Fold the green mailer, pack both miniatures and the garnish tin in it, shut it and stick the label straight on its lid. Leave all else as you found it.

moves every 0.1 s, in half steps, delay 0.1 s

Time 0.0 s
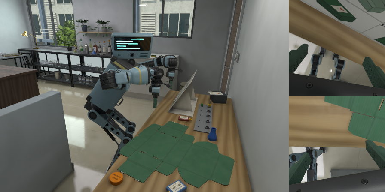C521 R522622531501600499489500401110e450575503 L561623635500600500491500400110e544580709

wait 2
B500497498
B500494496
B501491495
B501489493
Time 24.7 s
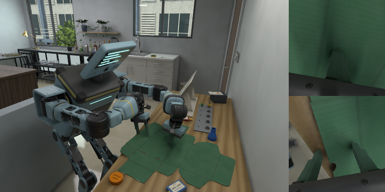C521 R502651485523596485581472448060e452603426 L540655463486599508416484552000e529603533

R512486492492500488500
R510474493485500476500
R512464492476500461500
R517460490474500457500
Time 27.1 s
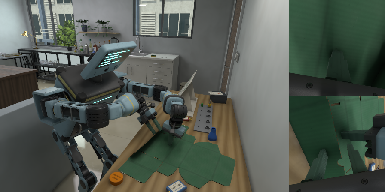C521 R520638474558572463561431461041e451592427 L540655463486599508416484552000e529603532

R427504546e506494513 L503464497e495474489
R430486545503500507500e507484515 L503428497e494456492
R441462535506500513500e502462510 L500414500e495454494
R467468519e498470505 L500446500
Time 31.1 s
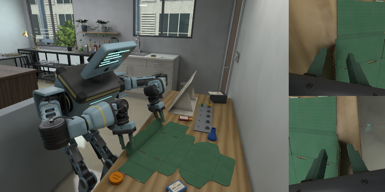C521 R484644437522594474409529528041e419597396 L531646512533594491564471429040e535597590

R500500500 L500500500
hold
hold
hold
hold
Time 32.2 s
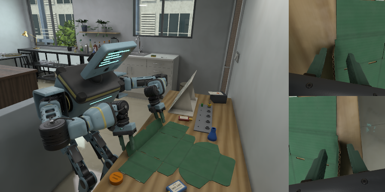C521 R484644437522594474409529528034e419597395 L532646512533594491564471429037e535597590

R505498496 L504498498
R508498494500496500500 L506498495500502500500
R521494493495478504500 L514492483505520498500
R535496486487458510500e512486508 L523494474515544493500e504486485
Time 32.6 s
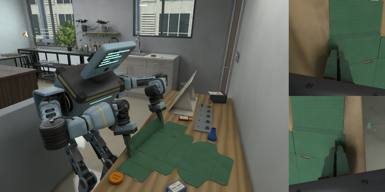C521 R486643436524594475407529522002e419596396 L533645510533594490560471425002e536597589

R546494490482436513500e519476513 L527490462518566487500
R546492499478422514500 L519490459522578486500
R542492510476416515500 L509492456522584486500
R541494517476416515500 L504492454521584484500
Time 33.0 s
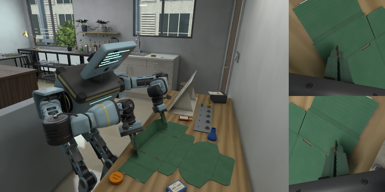C521 R495641435528593476406521475002e422593397 L537643503534593486517479404002e536594585

R539496522475416513500e526484519 L495494454521586484500e502486471
R535498528475416513500e523484518 L489496457521586484500
R528502533476416515500e523488518 L482500460521584484500
R524504538476414515500e524488520 L477502464522584486500
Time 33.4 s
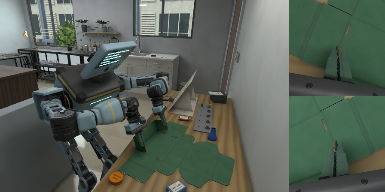C521 R503640442534592479444501417002e428590402 L535642492533592479449499414002e537591577

R515506539476414515500 L471504469522586486500
R510508542476416515500 L466506474521586484500
R504510542476416515500 L461508482524586485500
R497512541477414517500 L459510488522586486500
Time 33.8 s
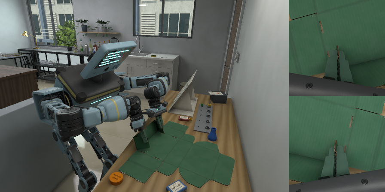C521 R506640451536592485504482402002e432588405 L528642486529593475409518462002e537590571

R487514539477414517500e506502504 L458512495522586486500e499492492
R481514535479418516500e506488508 L461512502520582486500e498492495
R481512522485442511500e501490502 L474510505516560491500e500494504
L490504507e501500506
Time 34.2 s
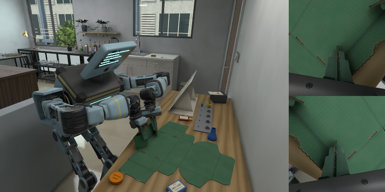C521 R504642459534593490553472420002e434587407 L520644485524594475405528514002e537589569

R503500481507526497500 L518496505492474506500e500506511
R513494461519570489523 L541490503480428514523e501508517
R512492444526598484500 L553488511472404517500e502506528
R504490441529606482532 L553486520471396518526
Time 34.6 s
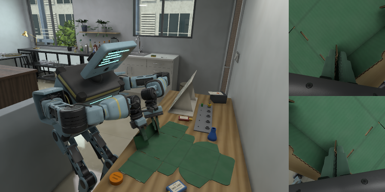C521 R505642454535593487527477406011e434587407 L525644485526593475404523484016e537589570

R495476450527602481500 L543476527471398518500
R482464460524590485500e479488488 L531464534474410516500
R474440477517566488500 L511442534483436510500
R473426493510540493500 L493428529490460507500e492464517
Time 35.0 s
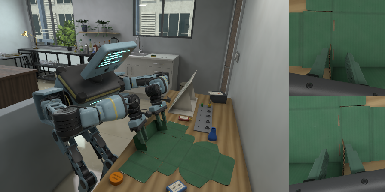C521 R503635444534592480457496410035e429588403 L533637491532592478437503423035e537590576

R483450501505518498500 L490450516495482504500
R495482502
hold
L502500499
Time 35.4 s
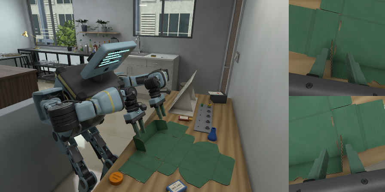C521 R500627444533592479446501416035e426582403 L532629494533592479447499415035e536585579

hold
hold
hold
L500500500
hold
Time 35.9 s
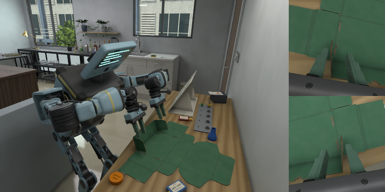C521 R500627444533592479446500416035e427582403 L532628494533592479446500416035e536585579

hold
R533522467506500513500 L534512469504502500500
R567540435513500523500 L571522439507504501500
R577542419516500526500 L582520430508504503500
R570528422516498521508 L574508436506502504500e499500439
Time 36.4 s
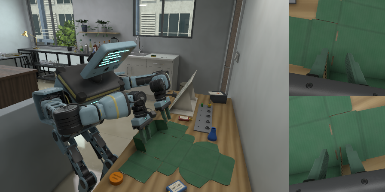C521 R509632435523596485446499416035e430586404 L541631486532593481445502417035e536587573

R556518431516498515500 L562506443502500504500e498502446
R547520439516500510500 L551516448501498506500e497508449
R544522443515500509500 L544524452501498508500
R540528449515498509526 L538536454501498508492
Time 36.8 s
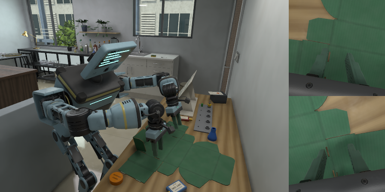C521 R522638419510599499447505415043e440593412 L555635473527595484445501416035e536589558

R533536461512498508500 L529552458501498506500
R525546473510500507500 L519568460502498505500
R520548480507500506500 L512572468502498504500
R510548489 L505564482501498502500
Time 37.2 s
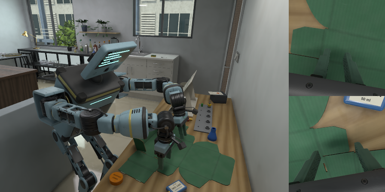C521 R528647413505600508447509416069e450598423 L560648465522596486447500415027e535596548

R503542497 L503550497e499520494
R499528498 L500530500498500501497e501508502
R500514500 L500516500498500501497
R500512500 L498516501500500500500
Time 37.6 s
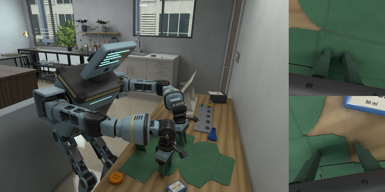C521 R528653412505600507447509416069e450601424 L560654464522596486447499415024e534598547

R502510499 L498520501
hold
hold
R506506508
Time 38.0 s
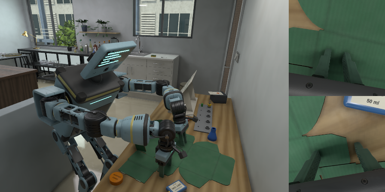C521 R528654412505600507447508416069e450601424 L560654464523596485447500415024e534599547

R513504518
R515504524
R514504520
hold
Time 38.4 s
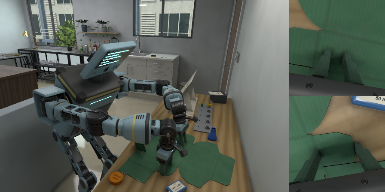C521 R529654415504600506447508416070e452601427 L560654464523596485447500415024e534599547

hold
R506498508
R506492508
R506486508
R508480507
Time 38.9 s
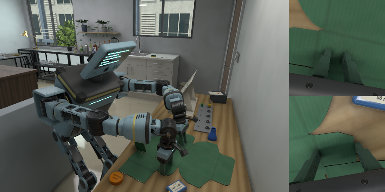C521 R529653415504600506447507416070e452601427 L560654464523596486447500415024e535599547

R509474511
R511468515
R514466520
R514468522
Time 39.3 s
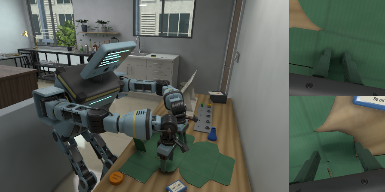C521 R530647416504600506447508416070e454597430 L560654464523596486447500415024e535599547

R513480518
R509494509
R496510491508500494500
R486524473516500491490e458514427
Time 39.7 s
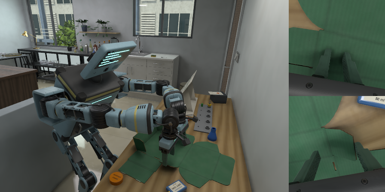C521 R531643418504600506447508416070e455596433 L560654464523596485447500415024e535599547

R480542465519500489500
R484550474517500490500
R492536486
R500514496504500498500
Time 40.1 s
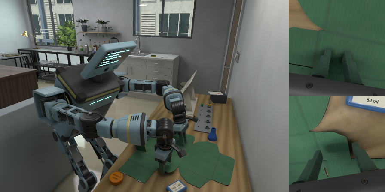C521 R528650413511598517448521417060e446601419 L560654464523596485447500415024e535599548

hold
R502502499
hold
hold
hold
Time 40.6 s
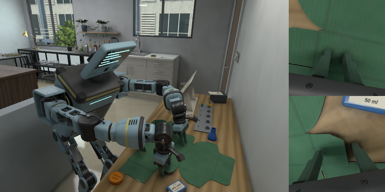C521 R527652412512597519448523418060e446602418 L560654464523596485447500415024e535599547

hold
R503502497
hold
R504504498
hold
R502502499
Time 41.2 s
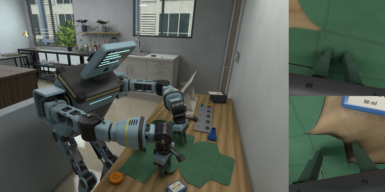C521 R528652412512597519448523418060e446602419 L560654464523596485447500415024e534599547

hold
R506500504505500498500
R509498509510500493500
R508498507512500492500
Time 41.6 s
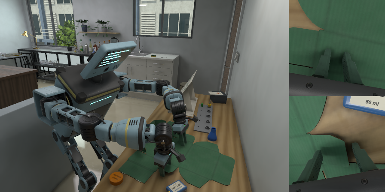C521 R528652413514597521448525418060e446602419 L560654464523596485447500415024e535599547

R503498503512500492490
R503494503509498496500
R504488505507498497500
R506476504510500493500
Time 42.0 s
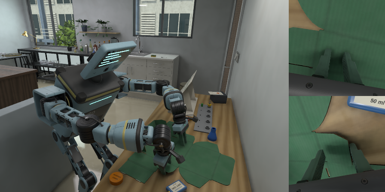C521 R529650414518594529450534420050e445603417 L560654464523596486447500415024e535599547

R507468506516500491490
R511464515512500492500
R519464527
R523466536
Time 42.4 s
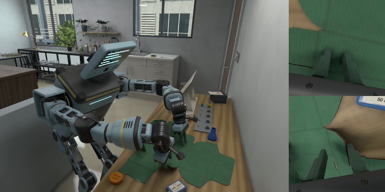C521 R531642417523591536452542423040e445601416 L560654464523596486447500415024e535599547

R527472540
R531484543
R531496545
R530508546
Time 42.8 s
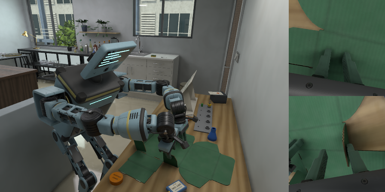C521 R536638425523591536452542423040e449598422 L560654464523596485447500415024e534599547

R529518544
R525528537
R523532531
R519536522
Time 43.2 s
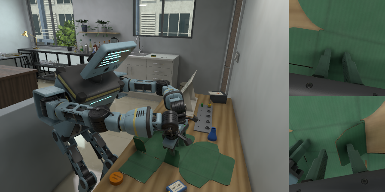C521 R541642434523591536452542423040e454599431 L560654464523596485447500415024e534599547

R515538518
R509530509
R504520505
R503512501
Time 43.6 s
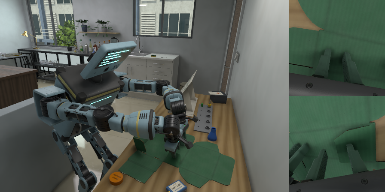C521 R544648437523591536452542423040e457602437 L560654464523596485447500415024e534599547

R502502499
R499476492
R492452482
R480442465
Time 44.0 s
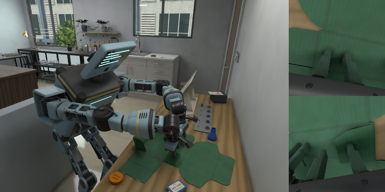C521 R543644436523591536452542423040e456600435 L560654464523596485447500415024e534599547

R471444450498500501500e473470444 L498516501
R468452444492500506500 L500498500
R472460453487500510500 L500478500
R484476474490500507500 L501474502
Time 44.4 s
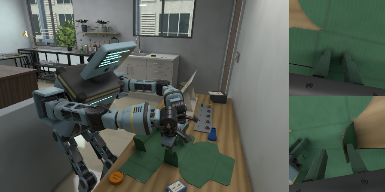C521 R536633425519593531451536421040e452593429 L561653464522597486447500415024e534598547

R494492492
hold
hold
hold
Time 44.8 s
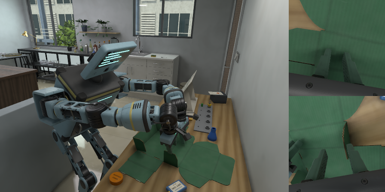C521 R536632424519594529450534420040e452592429 L561651465522597486447500415024e534597548

hold
R499500503
hold
hold
hold
